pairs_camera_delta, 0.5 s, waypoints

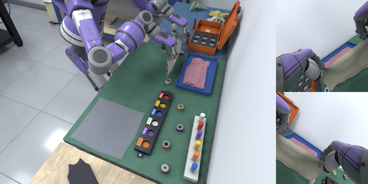R 164 -183 967, 21 73 65, 89 13 -43, 0, tips 16 42 123, 21 56 125, 4 57 125, -13 52 121. L 241 -310 1087, 20 73 65, -89 -13 43, 0, tips 16 -42 122, 20 -57 124, 4 -58 124, -12 -55 122. Base. Camera 731, 0 -68 -73

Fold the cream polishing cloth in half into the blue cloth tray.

R: position x=+10 y=-1 z=-4 rotation rx=+0.0 ry=-0.1 rz=+0.1 thumb thumb_x=+0 thumb_y=+6 thumb_z=-2 index index_x=+0 index_y=-5 index_z=-2 middle middle_x=+0 middle_y=-2 middle_z=-1 ring ring_x=+0 ring_y=+0 ring_z=+0 | L: position x=+10 y=-1 z=-4 grip=-1 thumb thumb_x=+1 thumb_y=-2 thumb_z=-1 index index_x=+0 index_y=+2 index_z=-1 middle middle_x=+0 middle_y=+0 middle_z=+0 ring ring_x=+0 ring_y=+0 ring_z=+0 | base forward=+0 left=+0 turn_left=+0.0
